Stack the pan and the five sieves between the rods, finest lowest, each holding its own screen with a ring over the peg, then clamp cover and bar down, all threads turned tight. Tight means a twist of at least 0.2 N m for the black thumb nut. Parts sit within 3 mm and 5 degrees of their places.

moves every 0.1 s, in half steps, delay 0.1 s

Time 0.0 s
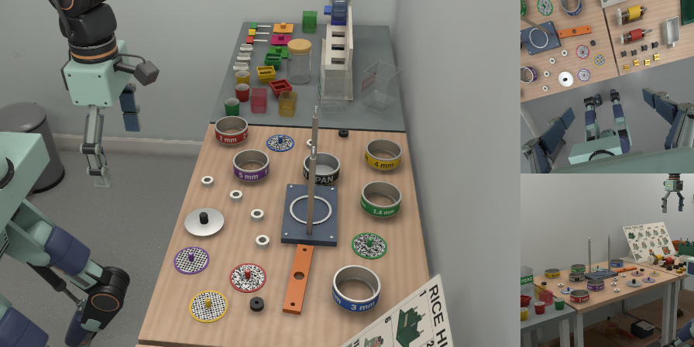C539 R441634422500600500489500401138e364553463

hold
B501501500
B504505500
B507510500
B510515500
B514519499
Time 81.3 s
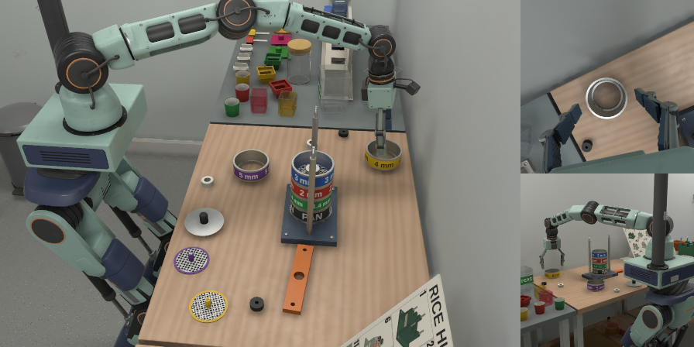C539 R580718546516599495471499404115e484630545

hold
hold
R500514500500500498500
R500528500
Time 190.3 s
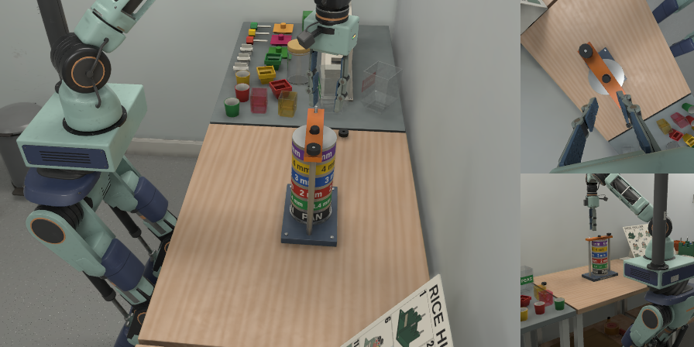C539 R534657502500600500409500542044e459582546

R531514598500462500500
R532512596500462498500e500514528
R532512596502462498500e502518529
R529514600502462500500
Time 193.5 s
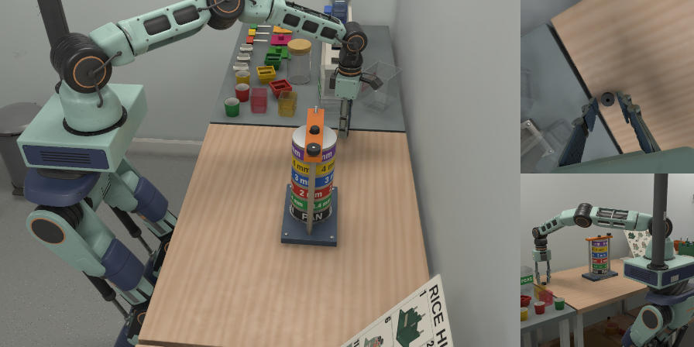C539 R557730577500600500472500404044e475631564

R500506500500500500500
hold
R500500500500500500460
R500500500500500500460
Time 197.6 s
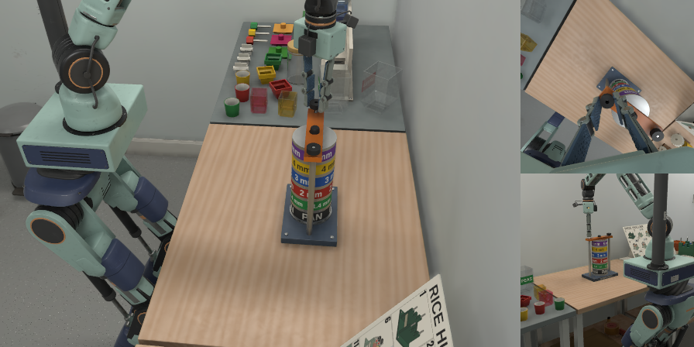C539 R529665511501600499573499432028e448569536

hold
hold
R500504500500546500500
R500504500500592500500
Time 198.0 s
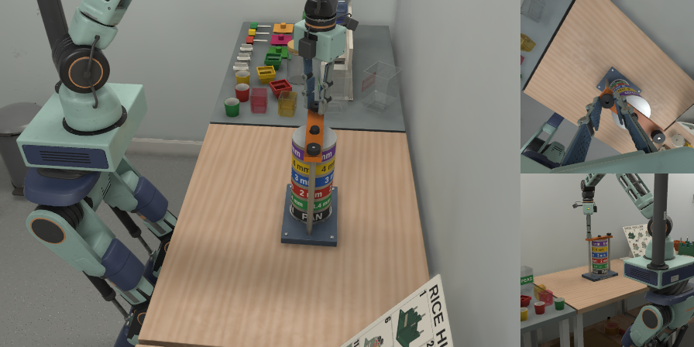C539 R529666511501600499570499429027e449570537

R500504500500612500500e509516532
R500504498500612500500
R500504498500610500500
R500504498500610500500e511522534
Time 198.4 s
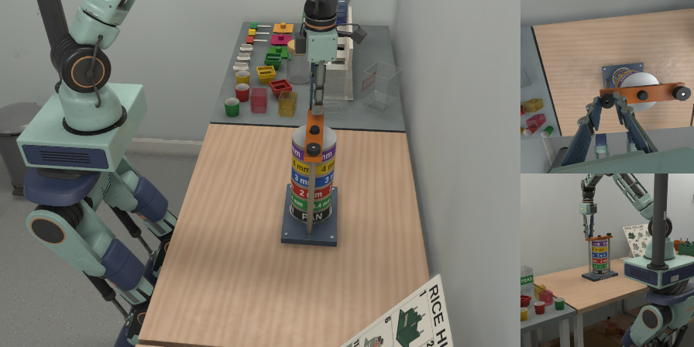C539 R529666511501600500495500400027e450572542

R500504500500610500500
R500504498498614502500
R500504498500612502500e513528534
R500504498500612500500
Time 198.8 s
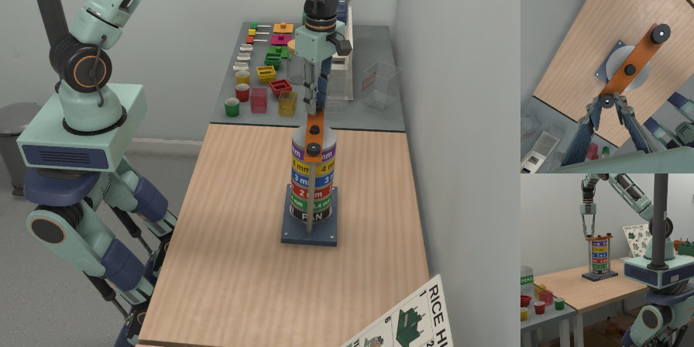C539 R529666511500600500423500436027e452577549

R500504498498612500500
R500504498498612500500e513532534
R500504498498610500500
R500504498498612500500
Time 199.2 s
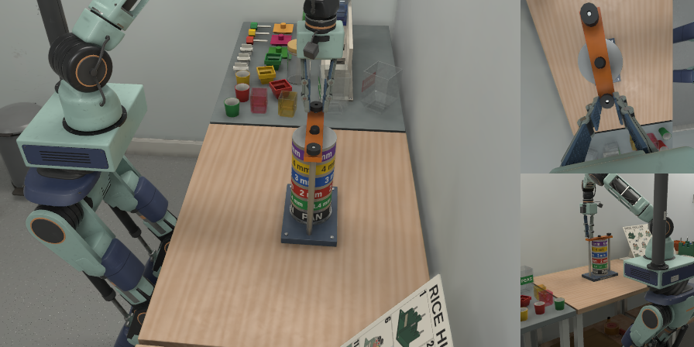C539 R529666511500600500401500514027e455582556

R500504498500612500500e514536528
R500504498500612500500
R500502498498612502500
R500502498498610502500e515538523
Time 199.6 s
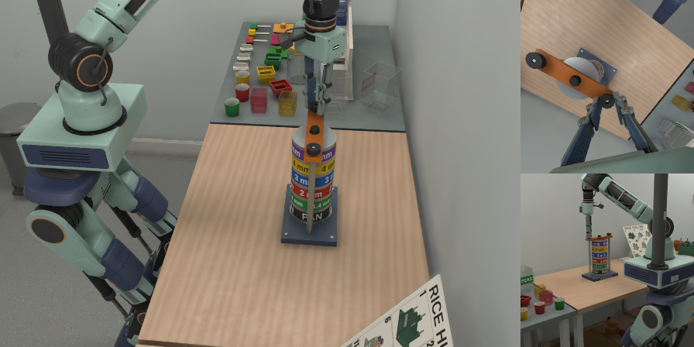C539 R529666511501600500444500583027e457589561

R500502498498610500500
R500502498500602500511
R500502498500568500500e508524511
hold
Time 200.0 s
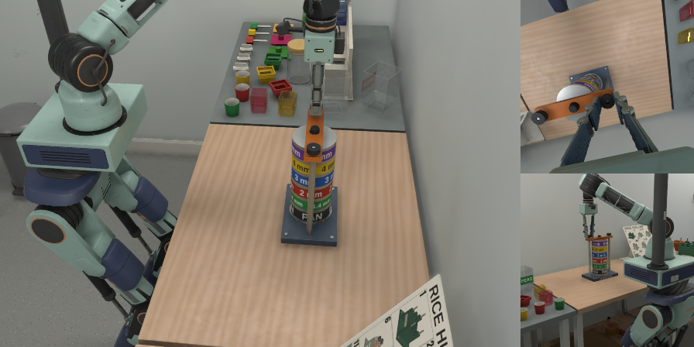C539 R529666510500600500518500598033e460596565

hold
hold
hold
R500502502500492500500
R500502502500456500500
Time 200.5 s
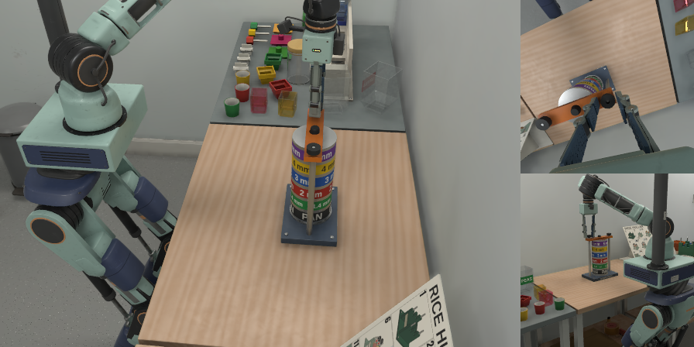C539 R529666511500600499522500598039e461598566

R500500502500416500500
R500498500500396500500e490470484
R500498500500394500500
R500500500500394500500
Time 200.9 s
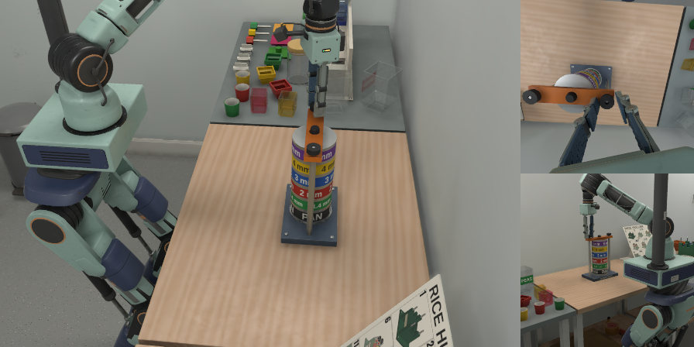C539 R529666511500600500469500595038e459593563

R500500500500394500500e489470478
R500500500500396500500
R500500500500392500500e490472476
R500500498500392500500
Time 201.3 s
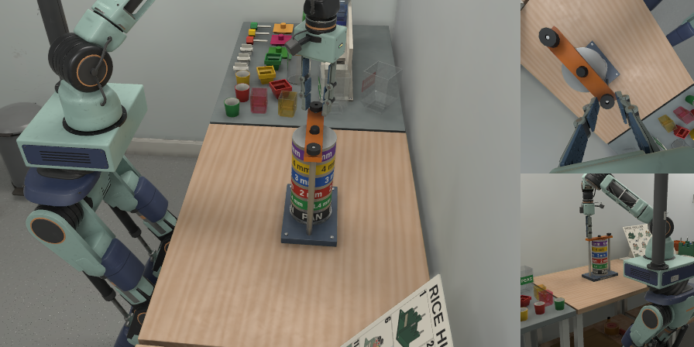C539 R529666511500600499410500544038e456586559

R500500500500394500500
R500498500500394500500e488474474
R498500500500394500500
R500500502500396500500
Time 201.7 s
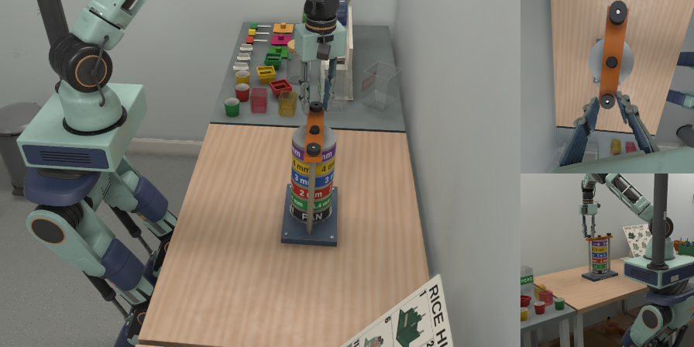C539 R529666511500600499407500464038e454580553

R500500500500394500500e492478470
R500500500502394500500
R500500500502394500500e492482470
R500498498500396500500
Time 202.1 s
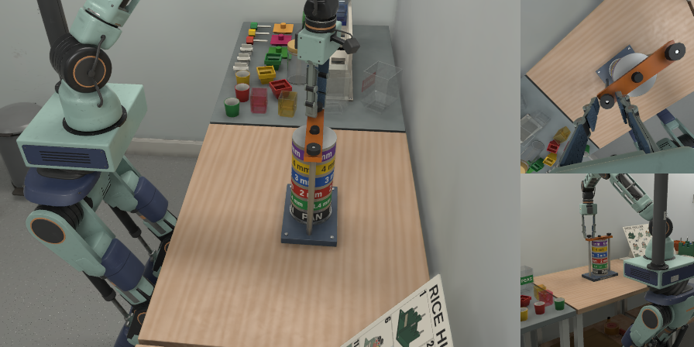C539 R529666511500600500461500408038e452575546

R500500500500394500500
R500500500500392500500e492486472
R500500500500394500500
R500500502500396500500
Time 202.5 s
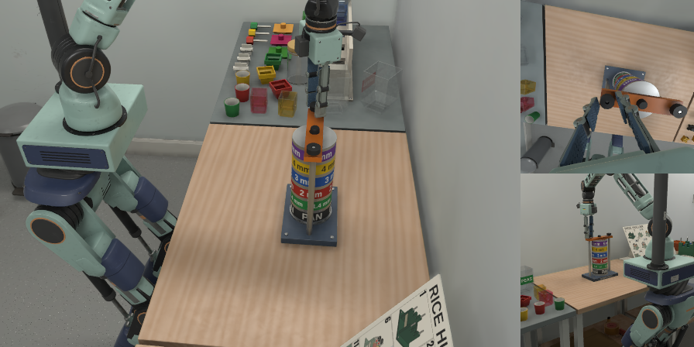C539 R529666511500600500540500408039e450571540

R500498500500396500500
R500500500500394500500e495490477
R500500500502394500500
R500500500502392500500
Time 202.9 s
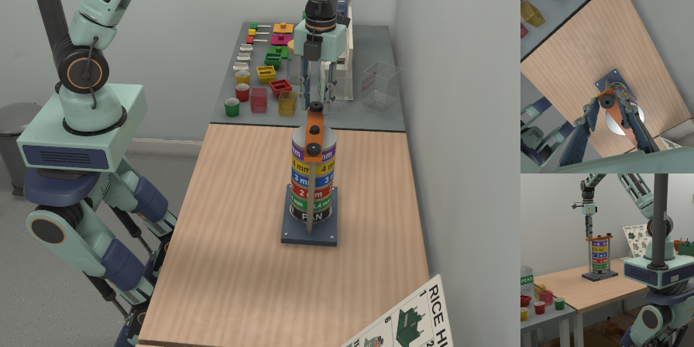C539 R529666511500600499593500465038e449569534

R500500498500396500500e495494479
R500500500500394500500
R500500502500392500500
R500500500500394498500
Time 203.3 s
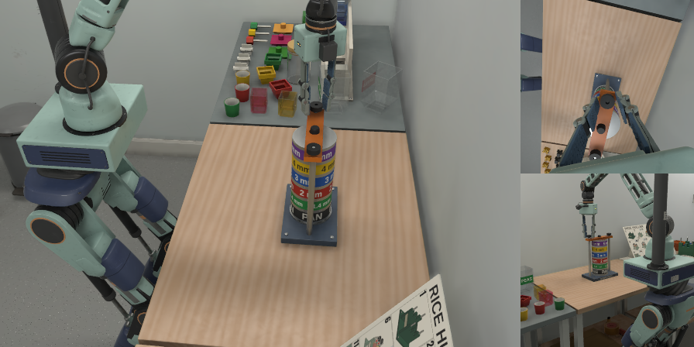C539 R529666511500600500590500544038e448567528

R500500500500400498500e497496483
R500500500500440500500
hold
hold
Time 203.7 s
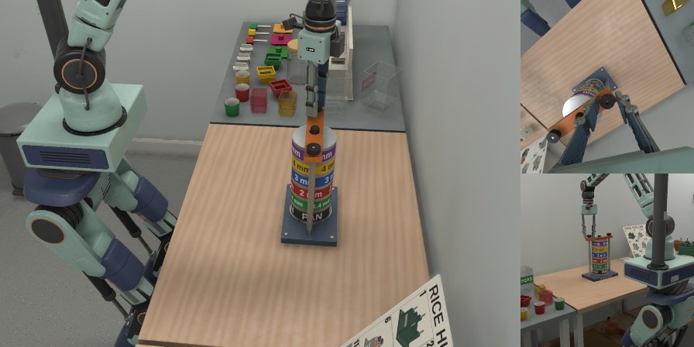C539 R529666511501600500543500590039e447566525

R500500498500500500461
hold
hold
hold
